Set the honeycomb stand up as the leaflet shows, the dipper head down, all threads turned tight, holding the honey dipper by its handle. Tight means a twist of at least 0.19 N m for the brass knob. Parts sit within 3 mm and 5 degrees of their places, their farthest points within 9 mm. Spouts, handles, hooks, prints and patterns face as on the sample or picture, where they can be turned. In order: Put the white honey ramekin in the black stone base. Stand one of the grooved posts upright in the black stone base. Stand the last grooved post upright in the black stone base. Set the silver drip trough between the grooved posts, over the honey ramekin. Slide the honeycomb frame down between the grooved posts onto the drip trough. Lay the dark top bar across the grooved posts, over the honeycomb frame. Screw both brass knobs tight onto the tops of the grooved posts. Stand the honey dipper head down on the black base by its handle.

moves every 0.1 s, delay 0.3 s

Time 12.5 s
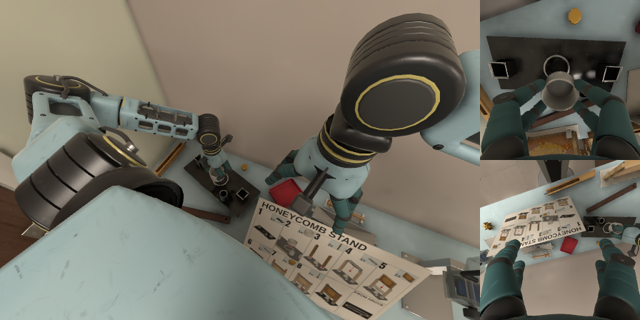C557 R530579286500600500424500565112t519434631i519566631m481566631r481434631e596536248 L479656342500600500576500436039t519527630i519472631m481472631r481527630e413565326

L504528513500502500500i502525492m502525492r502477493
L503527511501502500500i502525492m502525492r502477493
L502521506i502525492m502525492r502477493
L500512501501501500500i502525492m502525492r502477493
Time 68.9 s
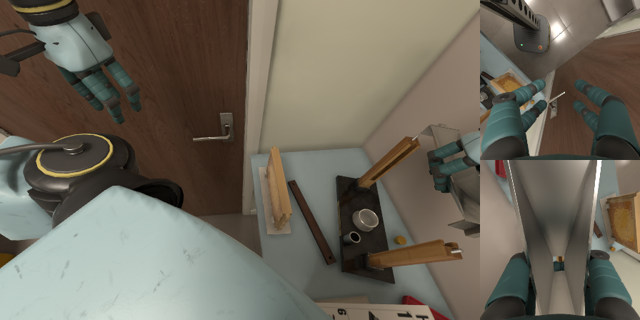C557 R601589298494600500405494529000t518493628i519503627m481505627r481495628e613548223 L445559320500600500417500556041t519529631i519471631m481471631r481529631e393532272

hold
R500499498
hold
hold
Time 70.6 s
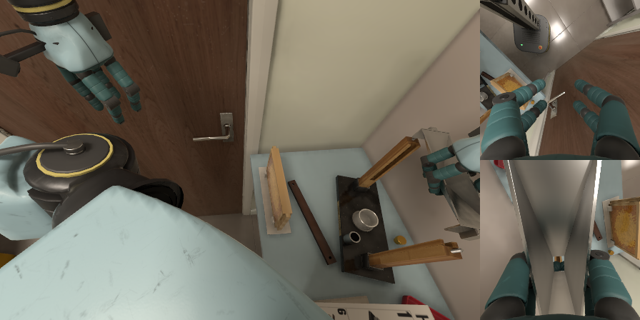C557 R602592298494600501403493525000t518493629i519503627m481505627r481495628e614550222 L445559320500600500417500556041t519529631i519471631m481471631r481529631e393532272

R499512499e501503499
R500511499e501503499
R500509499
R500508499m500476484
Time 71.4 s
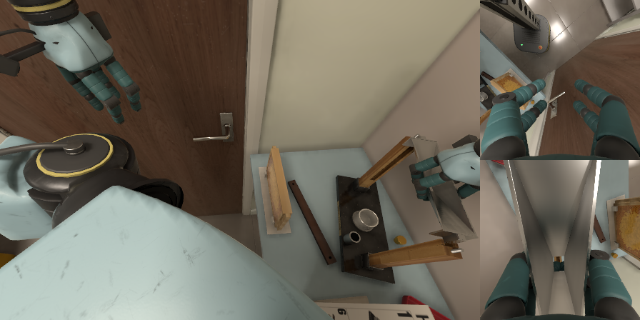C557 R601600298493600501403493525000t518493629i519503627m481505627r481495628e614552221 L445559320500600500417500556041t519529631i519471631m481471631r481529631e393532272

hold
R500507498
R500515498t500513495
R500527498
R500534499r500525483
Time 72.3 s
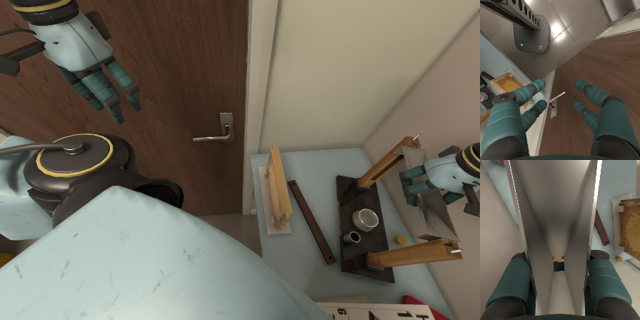C557 R602611298493600501403493525000t518493629i519503627m481505627r481495628e614557221 L445559320500600500417500556041t519529631i519471631m481471631r481529631e393532272

R499543499e497515502
R500543499e497513502
R500542499
R500541498
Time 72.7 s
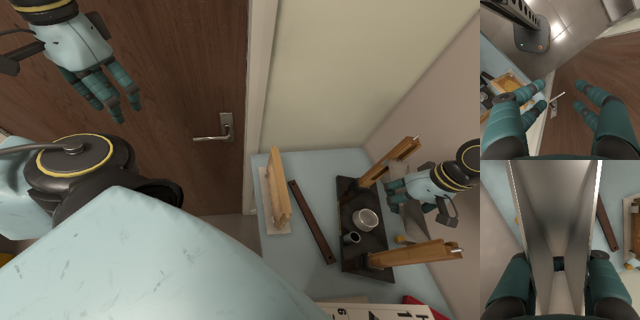C557 R601625298493600501403493525000t518493629i519503627m481505627r481495628e613563221 L445559320500600500417500556041t519529631i519471631m481471631r481529631e393532272

R500535498500500499500
R499528498
R499520499
R500514499
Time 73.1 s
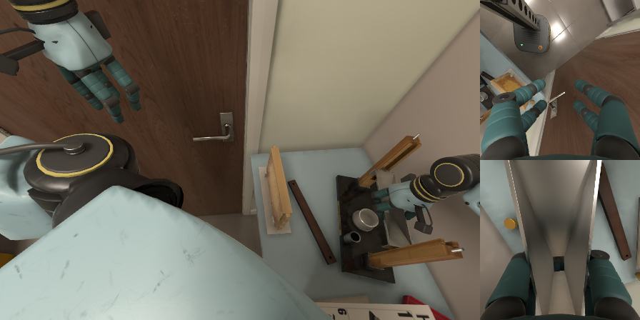C557 R602637298493600501403493525000t518493629i519503627m481505627r481495628e612566222 L445559320500600500417500556041t519529631i519471631m481471631r481529631e393532272

R500508499
hold
Ri500478486
hold
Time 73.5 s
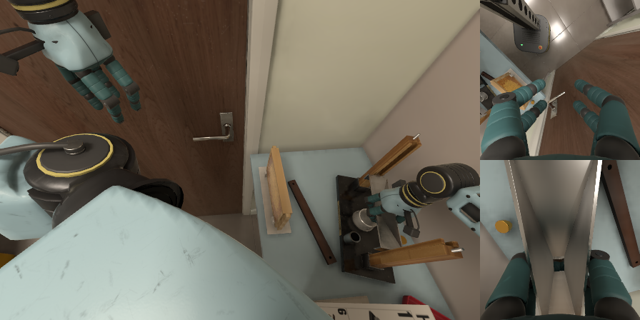C557 R601644297494600501403494525000t518493629i519503627m481505627r481495628e611570223 L445559320500600500417500556041t519529631i519471631m481471631r481529631e393532272

hold
Rt500507497i500489494m500487493r500514493
R500500499t500501500i500500499m500501500r500499500
Rt500498500i500502500m500502500r500498500
Rt500496500i500504500m500504500r500496500
Rt500488500i500512501m500511501r500489501
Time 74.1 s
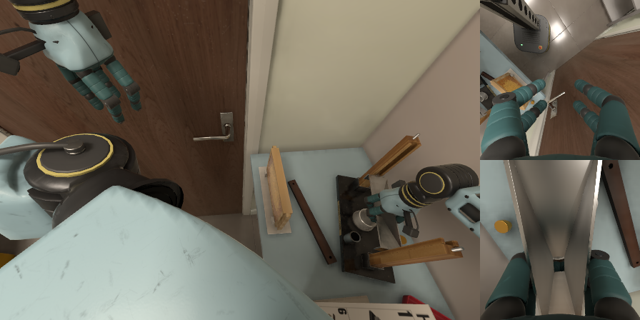C557 R602644298494600501403494525000t518492629i519504627m481505627r481494628e611570223 L446559321500600500417500556041t519529631i519471631m481471631r481529631e393532272

Rt500472500i500528503m500529502r500476502
R499499498t500469501i500533504m500533503r500469503
Rt500478501m500525502r500475502
Rt500491501i500515501
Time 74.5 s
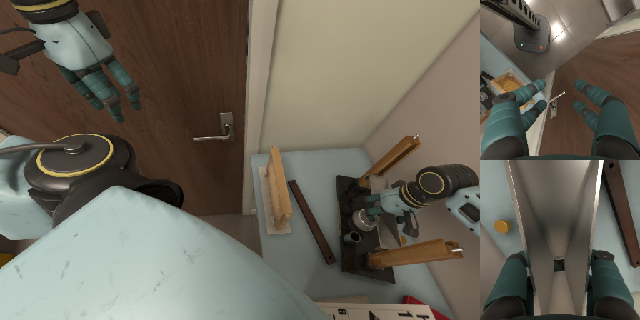C557 R602644298494600501403494525021t518479630i519516629m481518629r481483629e611570223 L445559320500600500417500556041t519529631i519471631m481471631r481529631e393532272

Rt500498500r500493500
R500497499 L500500499500501500500t500499500i500501500m500502500r500499500
R501489499 L503504501500503500500m500501500
R501477499 L508511504500507500500
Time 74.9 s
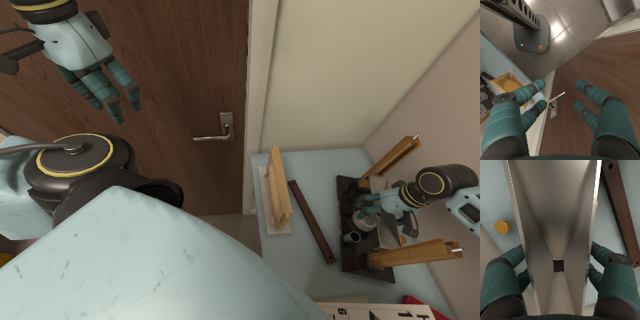C557 R601644297494600501403494525067t518457631i519541631m481541631r481460631e611570223 L445559320500600500417500556041t519529631i519471631m481471631r481529631e393532272

R501459499 L517522511499513501500
R500443498r500499500 L525531516499518501500
R499432498e507471496 L530537520499522501500
R496427495498499500500 L531539521500524501500
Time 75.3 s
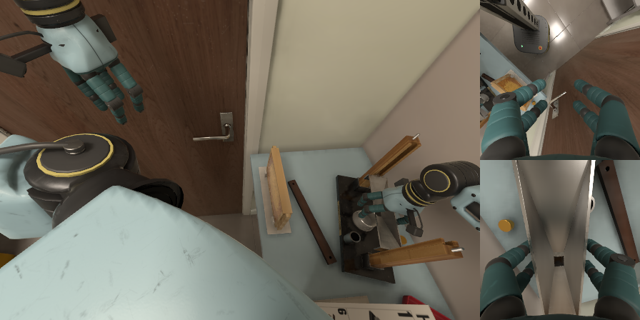C557 R602638298494600501403494525068t518458631i519542631m481542631r481458631e612568222 L448562322500600499421500561040t519528631i519472631m481472631r481529631e393532275

R490426489496498500500 L529536519500525500500
R483428482495498500500 L526532516501525499500
R476433473 L522527513501525499500
R471437467496499500500 L519523511501525499500
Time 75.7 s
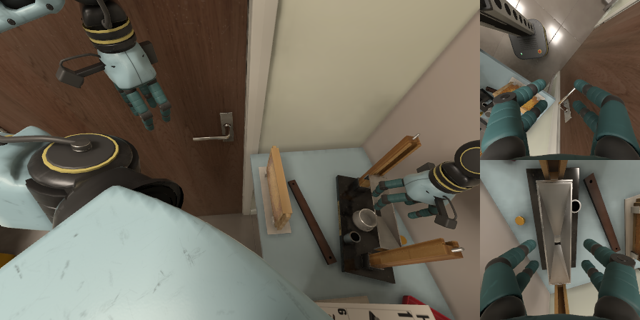C557 R601616296494600500403495524068t518458631i519542631m481542631r481457631e614558220 L457574329498600498438500579040t519528631i519472631m481472631r481528631e394532289

R468441461497499499500e504477484 L516520508501526499500
R468444458498500499500e503475482 L514518506501526499500
R467447454500500498500 L513516505501525498500
R467450451 L511515504501525498500
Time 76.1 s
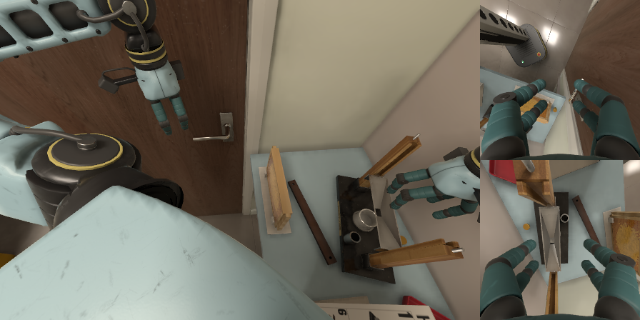C557 R594598289495600497403496523068t518458631i519542631m481542631r481457631e615553217 L463581333498600498459501591040t519528631i519472631m481472631r481528631e396533297

R467453447501501499500 L511515503501525499500
R467456445501501499500 L510515502501525499500
R467458443501501499500 L510515501501525500500
R468460444 L510515501501525499500
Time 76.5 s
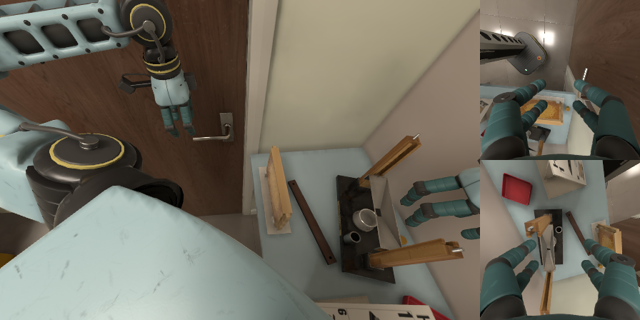C557 R582579273498600498403498523068t518458631i519542631m481542631r481457631e617544208 L467587335500600499489501599040t519528631i519472631m481472631r481528631e398536304

R471464449500500499500e497480477 L510515500500525500500
R475469456 L510516500500525500500
R482476468 L510515501500524500500
R488483478499501500500 L510515501501524499500
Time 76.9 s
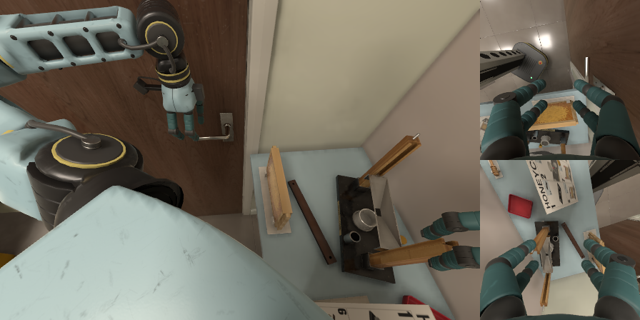C557 R572566256499600500403499524068t518458631i519542631m481542631r481457631e616538200 L471593336500600500517500598040t519528631i519472631m481472631r481528631e399538309

R493490488 L509513501501521500500
L508511501501518500500
L506508500500513500500
L504505500500509500500
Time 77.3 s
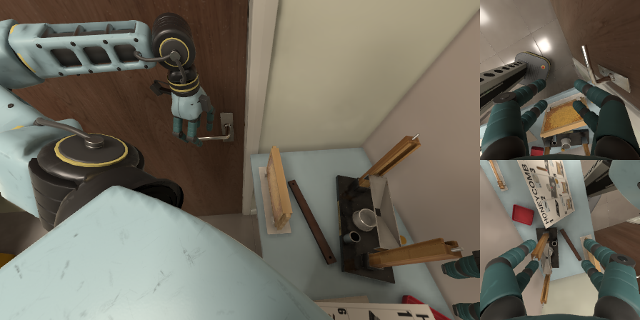C557 R568560249500600500403500525068t518458631i519542631m481542631r481457631e615535197 L474597337500600499540501592040t519528631i519472631m481472631r481528631e401540312

hold
hold
hold
hold
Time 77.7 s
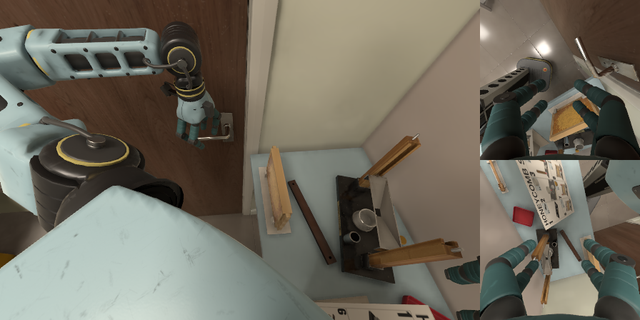C557 R567559248500600500403500525068t518458631i519542631m481542631r481457631e615534197 L475600337500600500553501585040t519528631i519472631m481472631r481528631e402541315

B500499498
B500495488
B500488472
B499480455
B499475443
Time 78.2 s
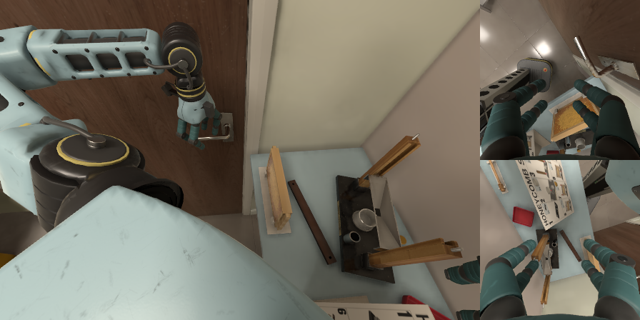C557 R567559248500600500403500525068t518458631i519542631m481542631r481457631e615534197 L476600337500600500554500584040t519528631i519472631m481472631r481528631e403542315

B498473439
B499475443
B499480454
L495501501500500499500 B499487470
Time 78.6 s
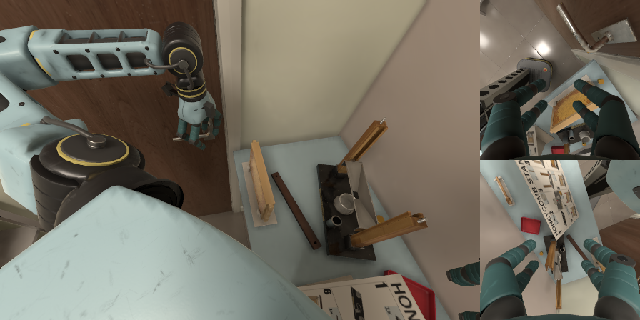C557 R568559247500600500403500525068t518458631i519542631m481542631r481457631e616535192 L476600337500600500554501584040t519528631i519472631m481472631r481528631e406542316

B499495487
hold
hold
hold
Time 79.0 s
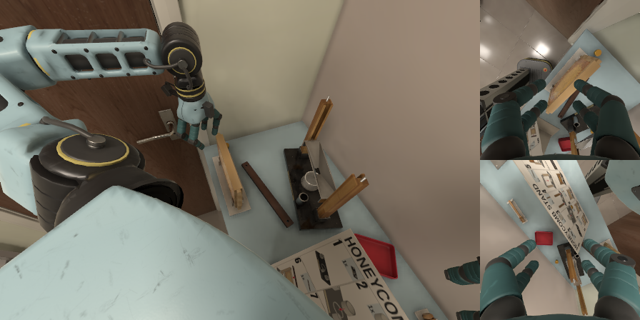C556 R567560248500600500403500525068t518458631i519542631m481542631r481457631e614534198 L475600337499600500554500584040t519528631i519472631m481472631r481528631e401541316

L501499498
hold
hold
hold
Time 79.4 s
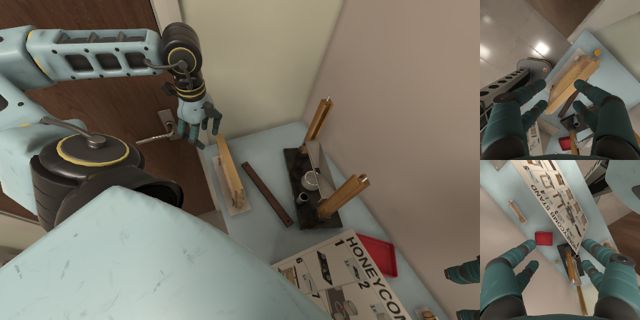C557 R567559248500600499403500525068t518458631i519542631m481542631r481457631e616534196 L476601337500600500554500584040t519528631i519472631m481472631r481528631e403541314

hold
hold
hold
hold
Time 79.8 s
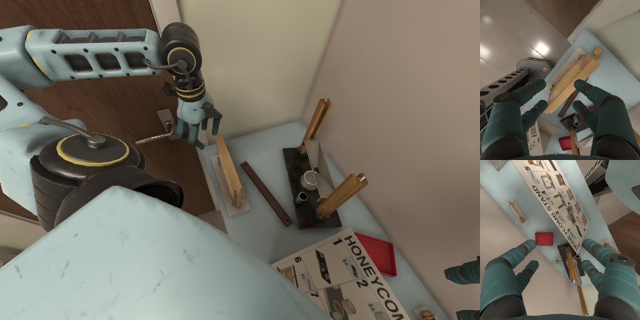C557 R567559248500600500403500525068t518458631i519542631m481542631r481457631e615534197 L475600337500600500554500584040t519528631i519472631m481472631r481528631e402541315

hold
L501501499500503500500
L503504501500506500500
L507508504500512500500
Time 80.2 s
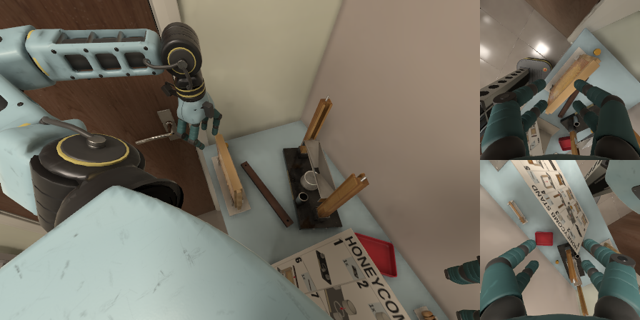C557 R567559248500600500403500525068t518458631i519542631m481542631r481457631e615534197 L476600337500600500554500584040t519528631i519472631m481472631r481528631e402541315

L511512506500517500500
L514514507500520500500
L516515507501522500500
L517515508501523500500
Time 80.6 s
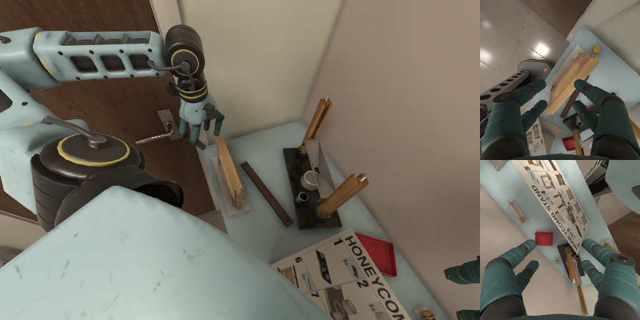C557 R567559248500600500403500525068t518458631i519542631m481542631r481457631e615534197 L477602338500600500560500580040t519528631i519472631m481472631r481528631e403542316

L516516508501524500500
L516516508501524499500
L515517508500523499500
L513518506500520500500
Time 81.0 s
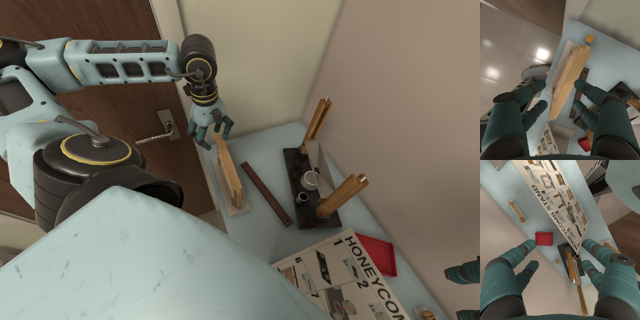C557 R567559248500600500403500525068t518458631i519542631m481542631r481457631e615534197 L483608341500600500580501560040t519528631i519472631m481472631r481528631e408549324

L510519505501517500500
L506518502501512500500
L503516500501508499500
L501510499
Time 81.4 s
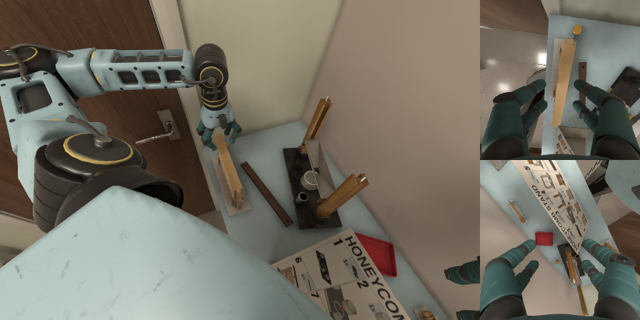C557 R567559248500600500403500525068t518458631i519542631m481542631r481457631e615534197 L487613344500600499591501542040t519528631i519472631m481472631r481528631e412553327

L500505499500502500500
L500501499500501500500
hold
hold
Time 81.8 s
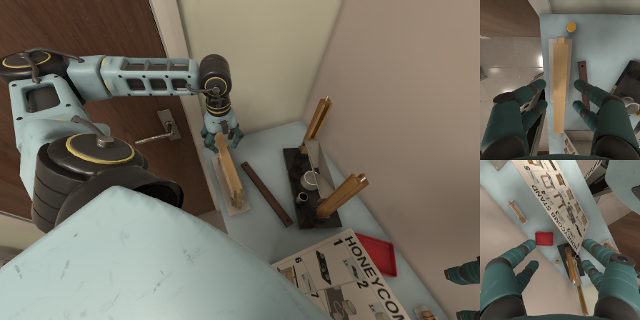C557 R567559248500600500403500525068t518458631i519542631m481542631r481457631e615534197 L488617344500600500594500533040t519528631i519472631m481472631r481528631e413555328

L501504495
L503508490
L505514483
L506518480
L506519479
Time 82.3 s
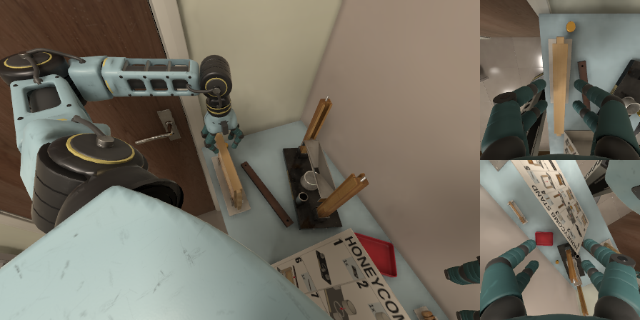C557 R567559248500600500403500525068t518458631i519542631m481542631r481457631e615534197 L488618344500600500594500533040t519528631i519472631m481472631r481528631e414556328

L505518482
L504516488
L502513493
L500508497
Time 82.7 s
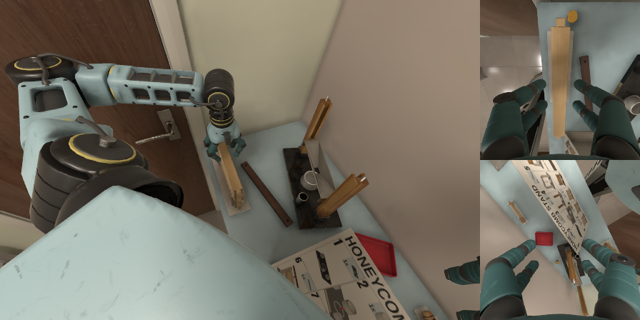C557 R567559248500600500403500525068t518458631i519542631m481542631r481457631e615534197 L490623339500600500594500533040t519528631i519472631m481472631r481528631e415558329

L500504498
hold
hold
hold
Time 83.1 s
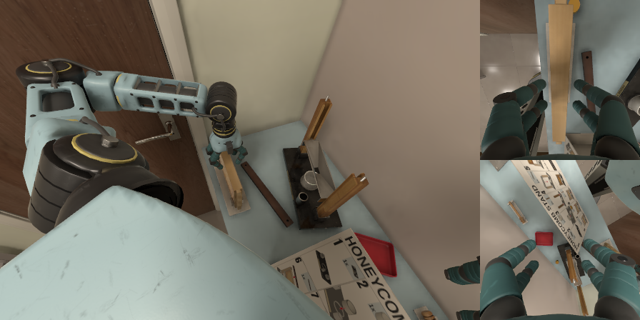C557 R567559248500600500403500525068t518458631i519542631m481542631r481457631e615534197 L491628336500600500594500533040t519528631i519472631m481472631r481528631e416560330

Lt500495500i500505500m500505500r500495500
hold
Lt500495500i500505500m500505500
Lt500494500i500505500m500505500r500495500
Lt500495500i500505500m500505500
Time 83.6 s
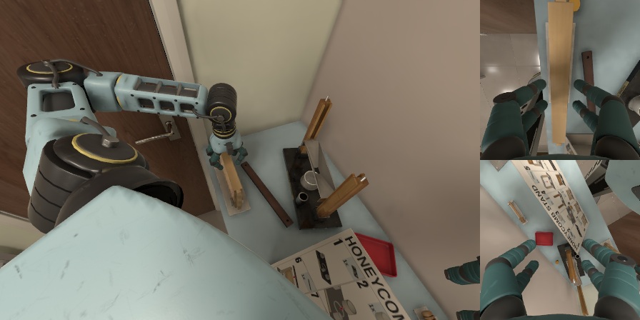C557 R567559248500600500403500525068t518458631i519542631m481542631r481457631e615534197 L491628336500600500594500533038t519527631i519473631m481473631r481528631e416560330

Lt500494500i500505500m500505500r500496500
Lt500497500i500505500m500501500r500496500
Lt500500499i500499500r500496500
Lt500500499r500496500
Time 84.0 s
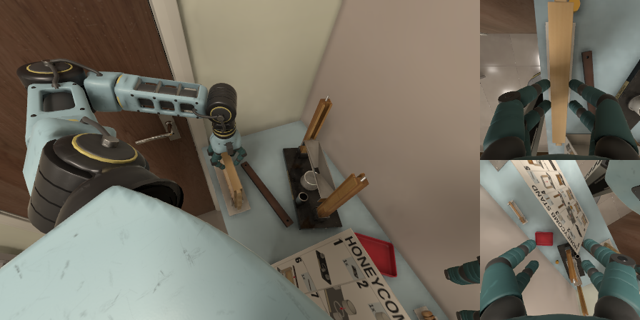C557 R567559248500600500403500525068t518458631i519542631m481542631r481457631e615534197 L491628336500600500594500533025t519520631i519479631m481479631r481522631e416560330

Lt500493498i500510497m500510497r500493498
Lt500480492i500529487m500528487r500475488
Lt500471485i500542474m500542474r500461475
Lt500469482i500545469m500545469r500458470
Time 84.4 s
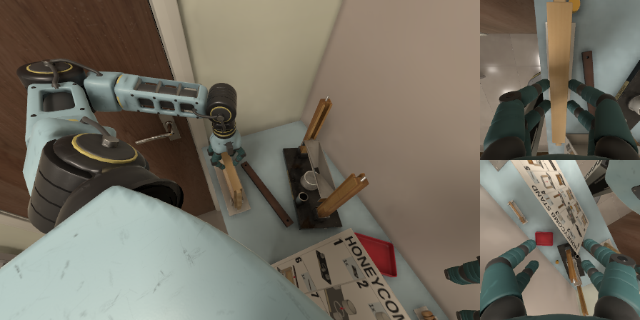C557 R567559248500600500403500525068t518458631i519542631m481542631r481457631e615534197 L491628336500600500594500533023t519518631i519479631m481479631r481518631e416560330

hold
hold
Lm500544470
hold
L499499499
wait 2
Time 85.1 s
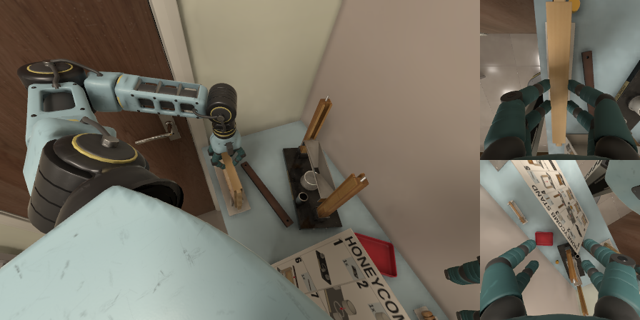C557 R567559248500600500403500525068t518458631i519542631m481542631r481457631e615534197 L491628336500600500594500533019t519516630i519481631m481481631r481516630e416560330

L499489499
L499478499500501500500
L500458499499503499500
L503442497498505499500
L508429492495509499500
L515425487493513498500
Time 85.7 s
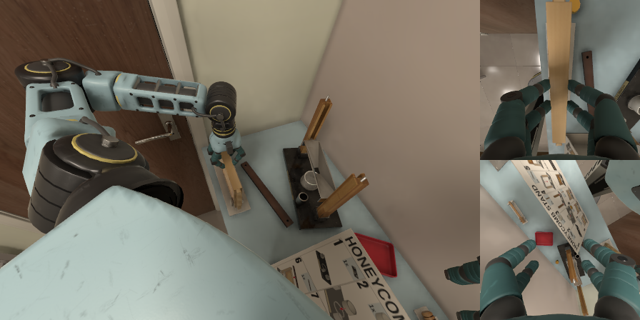C557 R567559248500600500403500525068t518458631i519542631m481542631r481457631e615534196 L491625336500600500595500532019t519516630i519481631m481481631r481516630e415558329

L521426482491516498500
L526430478491516498500e539510525
L531434474491515499500e551509529
L535438469491514500500e560499530
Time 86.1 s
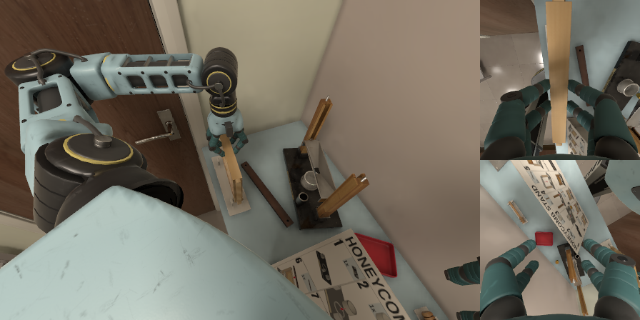C557 R567559248500600500403500525068t518458631i519542631m481542631r481457631e615534196 L493607335501600496597500525019t519516630i519481631m481481631r481516630e416557330

L540443465492513500500e564488528
L545448463493511500500e566474523
Re499499500 L550453465496508500500e564465517
L555456470498505500500e563457510
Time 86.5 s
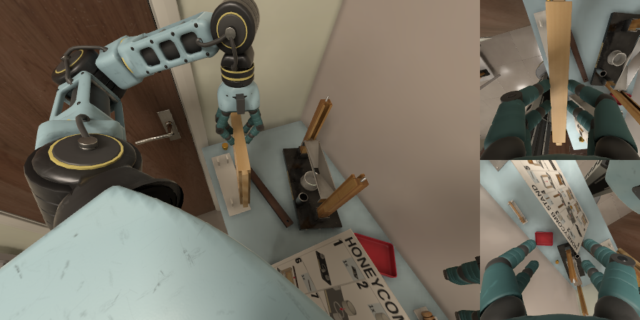C557 R567560248500600500403500525068t518458631i519542631m481542631r481457631e615535196 L503585326501599484600500507019t519516630i519481631m481481631r481516630e435559340

L559458480500502500500e560450502
L561458491502500500500e556444494
L561457502504499499500e550440486
L560456511505498499500e546441479
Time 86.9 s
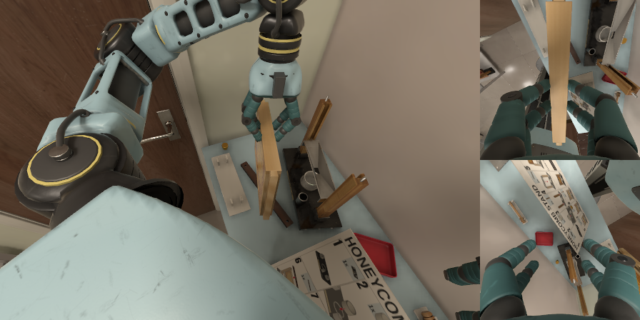C557 R567559248500600500403500525068t518458631i519542631m481542631r481457631e615534196 L519570316499598480600500498019t519516630i519481631m481481631r481516630e455546345

L558456519507498499500e544444473
L557457525508497498500e546450468
L556460529509497498500e549459464
L555466531509496498500e552471462
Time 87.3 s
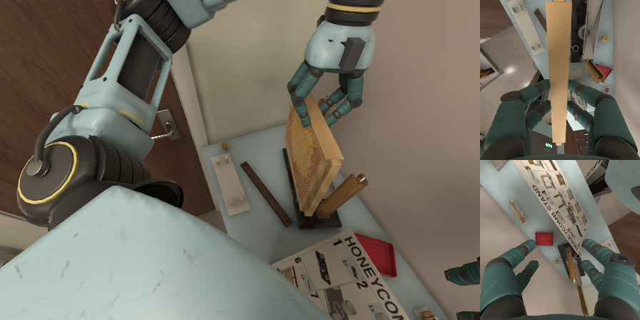C557 R567559248500600500403500525068t518458631i519542631m481542631r481457631e614534196 L536559316498598482600501498018t519516630i519481631m481481631r481516630e467532342

L548480529510496499500e549485465
L539495525510496499500e541496473
L525506517508497499500e525502484
L513510510
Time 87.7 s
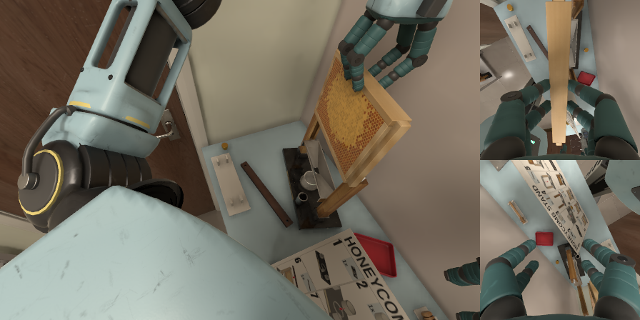C557 R567560247500600500403500525068t518458631i519542631m481542631r481457631e614534196 L555548325499600490600501501018t519516630i519481631m481481631r481516630e483518331

L503508505503499499500
hold
hold
L498498499
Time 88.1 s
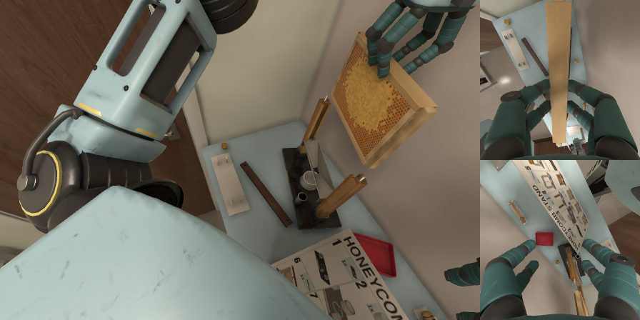C557 R566560247500600500403500525068t518458631i519542631m481542631r481457631e614534196 L565549332499600499600501505018t519516630i519481631m481481631r481516630e492518325

hold
hold
hold
hold
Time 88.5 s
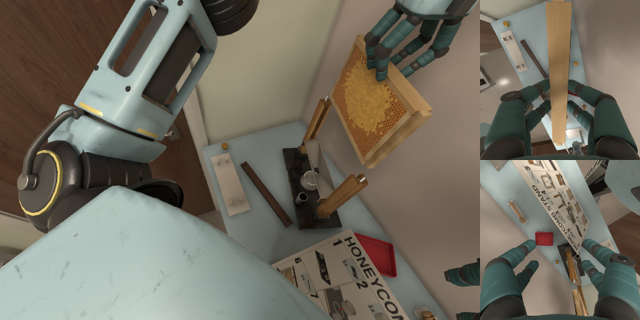C557 R567559247500600500403500525068t518458631i519542631m481542631r481457631e614534196 L566550332500600500600500505019t519516630i519481631m481481631r481516630e493518325

L496497499
hold
L496497499
hold
hold
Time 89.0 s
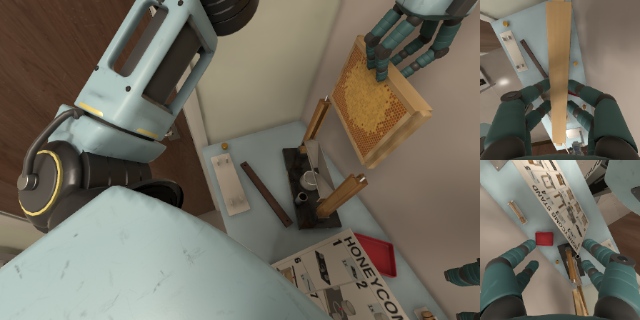C557 R567559247500600500403500525068t518458631i519542631m481542631r481457631e614534196 L566550332500600500600500505019t519516630i519481631m481481631r481516630e492518325

hold
L497499500500501501500
L497501502
L497505502499501501500
L497508501
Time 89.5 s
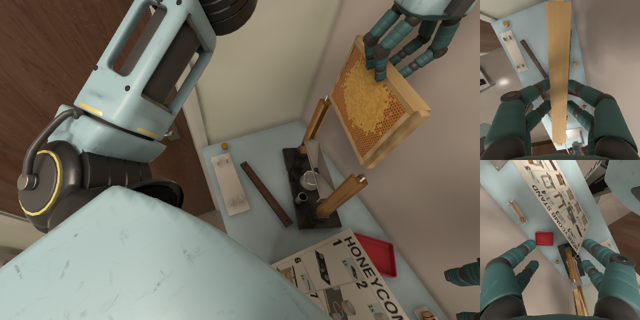C557 R567559247500600500403500525068t518458631i519542631m481542631r481457631e614534196 L565550332500600500600500505019t519516630i519481631m481481631r481516630e492518326

L497511500
L497512499
L498511499
L498509499
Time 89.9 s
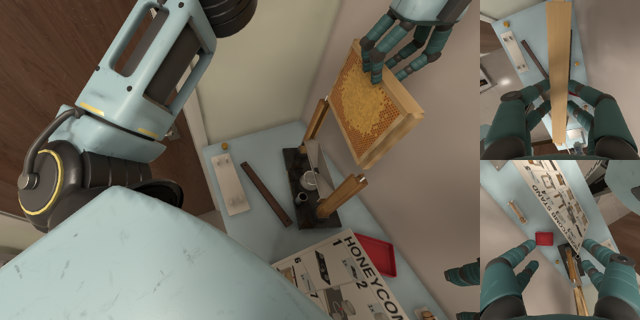C557 R567559247500600500403500525068t518458631i519542631m481542631r481457631e614534196 L565552333499600499600501504019t519516630i519481631m481481631r481516630e492519326

L498508499
L498507499
L498506499
L498505499
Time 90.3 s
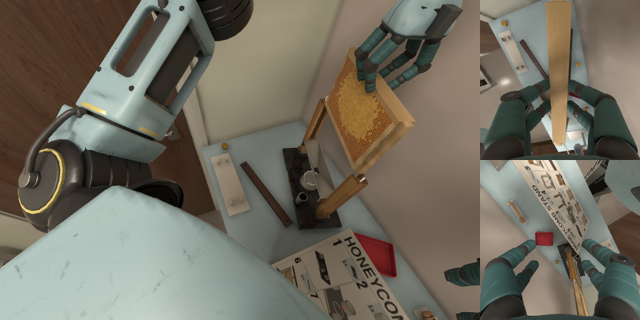C557 R567559247500600500403500525068t518458631i519542631m481542631r481457631e614534196 L565557333499600499600501504018t519516630i519481631m481481631r481516630e491521328

hold
L497500498
hold
hold
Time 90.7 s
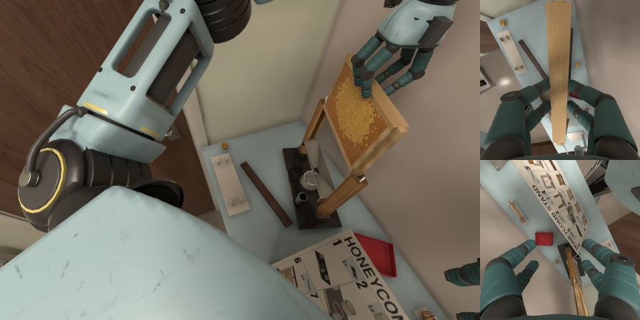C557 R567559247500600500403500525068t518458631i519542631m481542631r481457631e614534196 L565560333499600499600501504019t519516630i519481631m481481631r481516630e491522329

L498497499
hold
L498498499
L498504499
L498512499
L498523499
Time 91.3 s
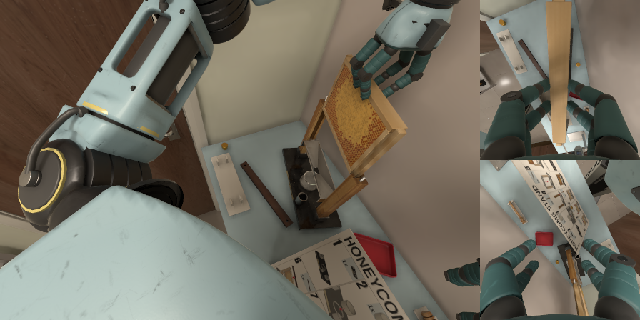C557 R567559247500600500403500525068t518458631i519542631m481542631r481457631e614534196 L565560333499600499600501504018t519516630i519481631m481481631r481516630e490522329

L498532499
L498538499t500471484i500545468r500460471
L497540499
L497541499
